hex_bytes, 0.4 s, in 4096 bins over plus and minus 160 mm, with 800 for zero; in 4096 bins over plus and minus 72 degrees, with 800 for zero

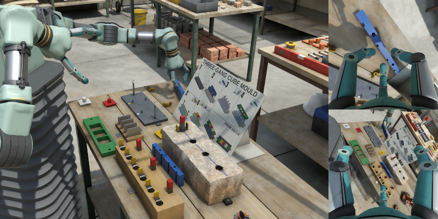R -244 364 980, 38 58 72, 89 -2 -46, 142, tips 0 -82 147, 71 41 147, -71 41 147. L 74 748 1627, 22 97 4, 96 -22 19, 41, tips 0 29 147, 25 -14 147, -24 -14 147. Base. Camera 831, 0 49 87, 100 0 0

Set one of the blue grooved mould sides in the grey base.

8008008008008008000008008008008008008008008008007EE7D98C8800800800B4F800800800800800800800800800800800800
